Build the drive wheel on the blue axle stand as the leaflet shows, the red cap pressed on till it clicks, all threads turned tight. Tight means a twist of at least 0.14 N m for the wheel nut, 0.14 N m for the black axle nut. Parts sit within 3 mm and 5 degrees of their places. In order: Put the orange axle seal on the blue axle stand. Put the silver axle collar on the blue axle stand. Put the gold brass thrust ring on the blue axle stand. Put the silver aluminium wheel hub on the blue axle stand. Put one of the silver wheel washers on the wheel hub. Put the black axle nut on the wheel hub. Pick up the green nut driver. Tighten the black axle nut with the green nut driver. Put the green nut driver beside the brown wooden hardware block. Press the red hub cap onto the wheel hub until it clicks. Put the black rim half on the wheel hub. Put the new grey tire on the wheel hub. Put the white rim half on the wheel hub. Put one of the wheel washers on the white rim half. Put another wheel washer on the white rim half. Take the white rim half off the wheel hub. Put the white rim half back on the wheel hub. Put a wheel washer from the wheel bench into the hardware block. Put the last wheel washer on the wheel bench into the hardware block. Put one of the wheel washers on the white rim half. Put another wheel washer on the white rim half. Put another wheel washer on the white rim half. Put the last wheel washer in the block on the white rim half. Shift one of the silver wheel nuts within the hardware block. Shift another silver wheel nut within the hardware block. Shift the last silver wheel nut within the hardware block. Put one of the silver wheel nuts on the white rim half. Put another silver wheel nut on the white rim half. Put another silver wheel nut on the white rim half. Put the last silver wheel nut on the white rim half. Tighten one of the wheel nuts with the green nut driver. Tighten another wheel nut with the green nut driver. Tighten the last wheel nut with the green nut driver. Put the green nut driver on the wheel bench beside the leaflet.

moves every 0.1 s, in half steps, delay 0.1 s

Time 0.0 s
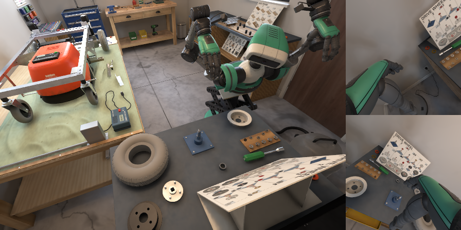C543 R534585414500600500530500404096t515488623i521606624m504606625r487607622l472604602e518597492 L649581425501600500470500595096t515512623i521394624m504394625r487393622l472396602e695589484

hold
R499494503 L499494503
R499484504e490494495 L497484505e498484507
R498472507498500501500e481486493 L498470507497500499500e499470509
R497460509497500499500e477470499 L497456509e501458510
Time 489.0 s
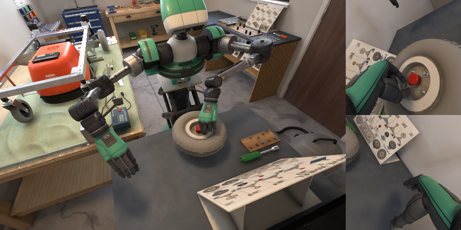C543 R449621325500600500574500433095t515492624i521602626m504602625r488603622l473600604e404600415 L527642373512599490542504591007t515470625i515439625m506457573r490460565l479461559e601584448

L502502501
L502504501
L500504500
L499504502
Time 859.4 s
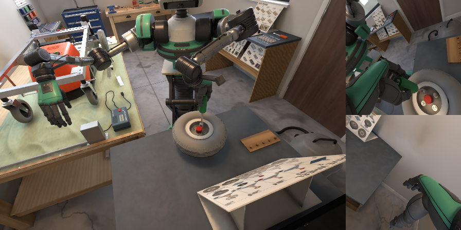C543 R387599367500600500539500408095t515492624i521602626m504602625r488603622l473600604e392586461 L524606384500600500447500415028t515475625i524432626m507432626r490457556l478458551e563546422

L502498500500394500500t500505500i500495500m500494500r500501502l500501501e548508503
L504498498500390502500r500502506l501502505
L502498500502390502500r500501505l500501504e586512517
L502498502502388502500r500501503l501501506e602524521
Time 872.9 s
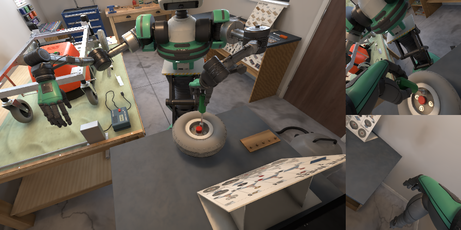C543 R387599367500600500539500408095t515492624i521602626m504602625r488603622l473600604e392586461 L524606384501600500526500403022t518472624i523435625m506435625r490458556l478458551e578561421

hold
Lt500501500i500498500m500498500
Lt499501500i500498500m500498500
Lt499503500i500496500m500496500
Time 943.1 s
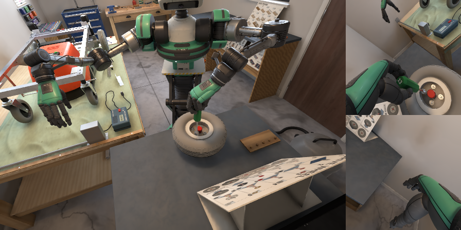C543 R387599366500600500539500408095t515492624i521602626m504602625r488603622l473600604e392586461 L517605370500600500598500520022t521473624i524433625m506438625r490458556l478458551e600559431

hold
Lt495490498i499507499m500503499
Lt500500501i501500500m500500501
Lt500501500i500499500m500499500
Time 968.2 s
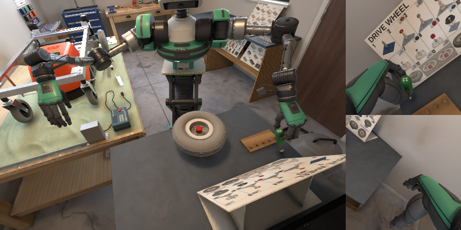C543 R387599367500600500539500408095t515492624i521602626m504602625r488603622l473600604e392586461 L597631354500600500475500597024t515473625i524433626m507435625r490458559l479459553e625565456

L438546481500500502500t501495499l500500501
L444552483r500500501
L450558485e472512460
L458564489e470512460
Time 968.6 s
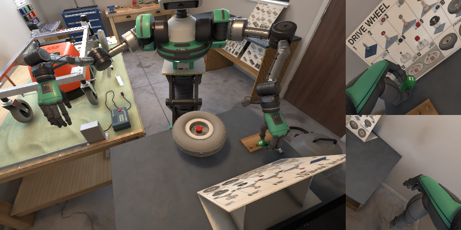C543 R387599366500600500539500408095t515492624i521602626m504602625r488603622l473600604e392586461 L584641351500600500475500597025t515473625i524432625m507435625r490458560l478459554e619567447

L464566490
L472566492t500496499m499501500
L480564494
L488554496t499501501i501500501m500501501r500501506l501502505
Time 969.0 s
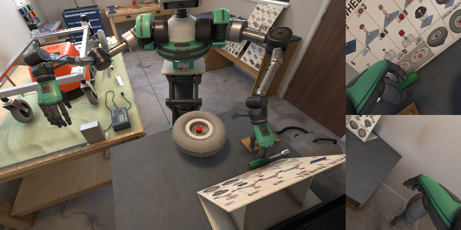C543 R387599367500600500539500408095t515492624i521602626m504602625r488603622l473600604e393586461 L577655349500600500475500597018t516468624i523436625m506436625r490458560l478459555e613571440

L494542500t499498501i501502501m500504501
L498528500i500503500m500505500
L500522502t500495500i500505500m500504501
L500524502t500495500i500504501m500502502
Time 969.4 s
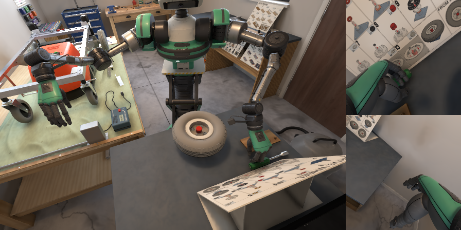C543 R387599367500600500539500408095t515492624i521602626m504602625r488603622l473600604e393586461 L576662349500600499475501597010t515467625i523440625m506444624r490459566l479461559e610575437

Lt500495500i500503501m500501502
Lt500495500i500504501m501500503
L504516498t500495500i501504500m501498503
Lt500497499i501500500m501495503
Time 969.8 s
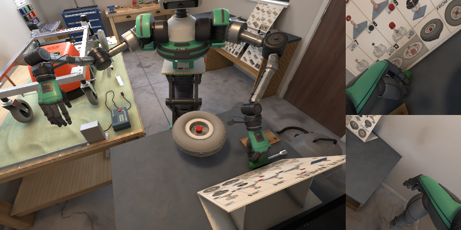C543 R387599367501600500539500408095t515492624i521602626m504602625r488603622l473600604e392586461 L576663349500600498475502597000t515462625i523447626m506453623r490459566l479461560e610576437

Lt500492498i500502499m500497502r500500498l500499498
L500502498500500500500m500497502r500500497l500500498
Lt500493498l500500497
Lr500500497l500500498
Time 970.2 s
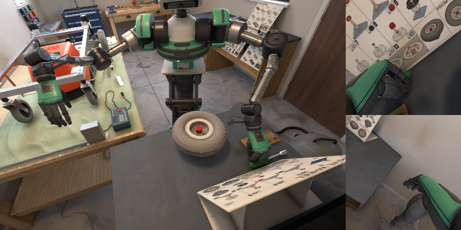C543 R387599367500600500539500408095t515492624i521602626m504602625r488603622l473600604e393586461 L576663349501600498475503597000t516459625i524449625m506453623r490459564l479461558e610576437

Ll500499498
L502504500r500499498
hold
Lt500498499i500498501m501495502
Lt499509500i502489501m501486502r499500502l500500502
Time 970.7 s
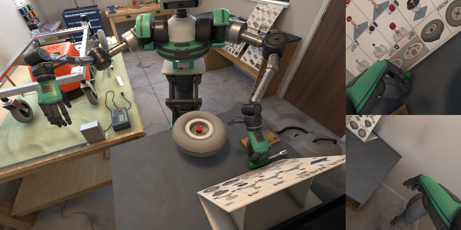C543 R387599367500600500539500408095t515492624i521602626m504602625r488603622l473600604e392586461 L576663349500600498475502597000t516459625i524449625m506454623r490459561l479460555e610576437

Lt499520500i501480501m501474503r500502503l500500503
Lt499522500i501480500m501471503r500501505
Lt500515500i500483500m500475502r500500502l500500502
Li499484499m500479501r500500502
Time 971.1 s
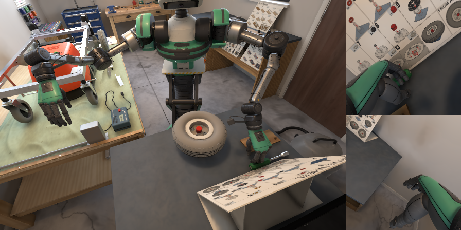C543 R387599367500600500539499408095t515492624i521602626m504602625r488603622l473600604e393586461 L576662349500600497474503597026t515476625i524434625m506437624r490460564l478460558e610575438

Li498487499m500482501
Li499488500m501484502l501501501
Lm501487502
Li499495501m502490502
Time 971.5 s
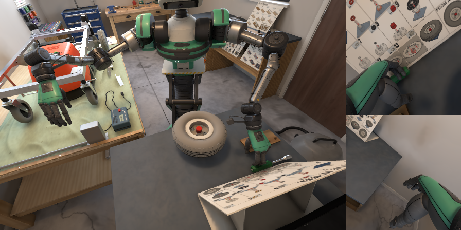C543 R387599367501600500539500408095t515492624i521602626m504602625r488603622l473600604e392586461 L575662349500600497474503597046t515483625i523421624m505423623r490460566l478461559e610575438

Lm502491502
Li500498501m502492502
Li500499501m502493502
Li500499501m503494502
R502502496 Li500500501
Li500500501m502494503
Li500500501m502494503
L502510498m502495503
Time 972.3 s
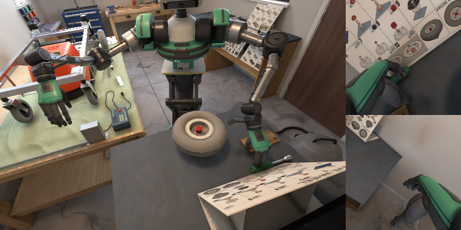C543 R387599367500600500539500408095t515492624i521602626m504602625r488603622l473600604e393586461 L576662349501600497474503597046t515483625i523422626m507422625r490460566l479461560e610575438

Li501500500
Li500500499
Lm501494502
Li500501500
L500510500i500501500
hold
L500502500
L500488500m500494501
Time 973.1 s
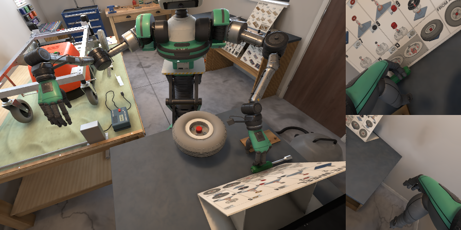C543 R387599367500600500539500408095t515492624i521602626m504602625r488603622l473600604e392586461 L576662348501600497474503597045t515483625i524423625m507423626r490460566l479461560e610575437

L500472498
L502456498m500498500
L500464502m499504499
L500480502m499505499
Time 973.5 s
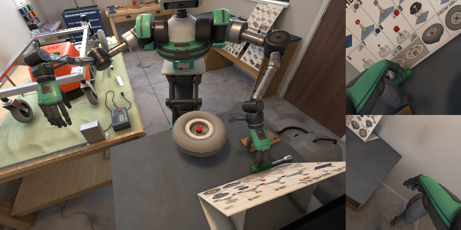C543 R387599366500600500539500408095t515492624i521602626m504602625r488603622l473600604e392586461 L576657348500600498475502597047t515483625i524424625m507418627r490460566l479461560e612573439

Lm500504499
Lm500502499
hold
hold
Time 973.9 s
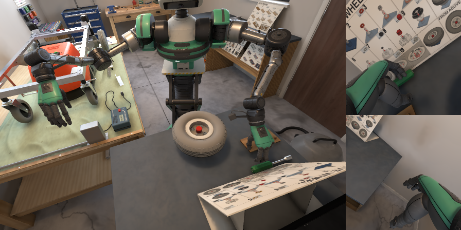C543 R387599367500600500539500408095t515492624i521602626m504602625r488603622l473600604e392586461 L576654348500600498475502597045t515483625i524424625m506423626r490460566l479461560e612573439

L500500502
L502500502
hold
hold
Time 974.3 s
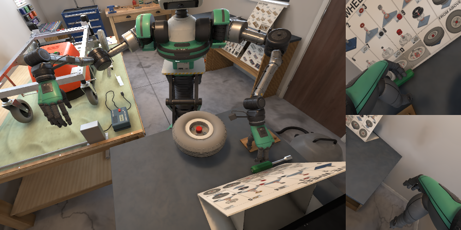C543 R387599367500600500539500408095t515492624i521602626m504602625r488603622l473600604e392586461 L576654348500600498475502597044t515483625i524424625m506423625r490460566l479461560e612573439

L502500498
L518502492
L534504486502498500500
L546506481502496500500
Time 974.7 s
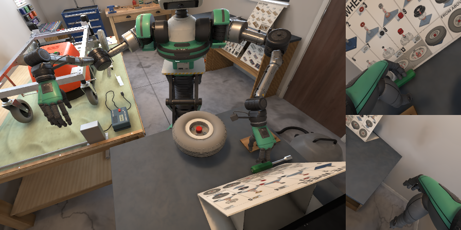C543 R387599367500600500539500408095t515492624i521602626m504602625r488603622l473600604e392586461 L579655347500600499474501597044t515483625i524424625m506423625r490460566l479461560e612573439

L546506477e494498494
L544510479500496500500
L538512484
L524522492
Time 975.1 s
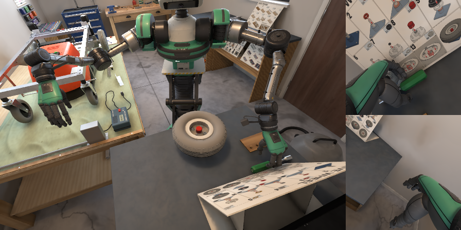C543 R387599367500600500539500408095t515492624i521602626m504602625r488603622l473600604e392586461 L587657343500600500472500596044t515483625i524424625m506423625r490460566l479461560e611573438

L508524498500500500500
L500524506
L498518510
L496514512
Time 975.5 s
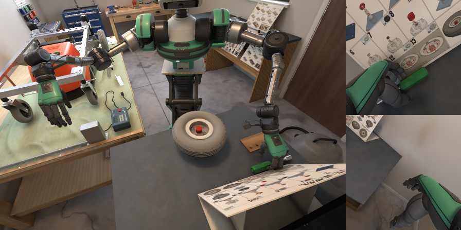C543 R387599367500600500539500408095t515492624i521602626m504602625r488603622l473600604e392586461 L589661343500600500472500596044t515483625i524424625m506424625r490460566l479461560e610575438

L496512516
L494512520i500501500
L492512526
L490512528i500504500
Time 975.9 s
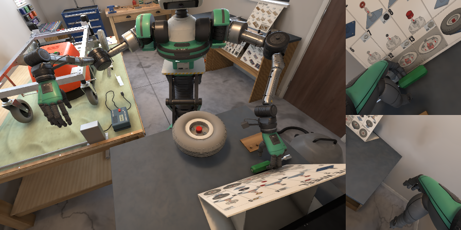C543 R387599367500600500539500408095t515492624i521602626m504602625r488603622l473600604e392586461 L589662345500600498472502596048t515483625i524420625m506420625r490460566l479461560e612576439

L490512530i500505500m500505501
L490512530i500506500
L492510528i499507500m500506500
L494506520i499508499m500507499
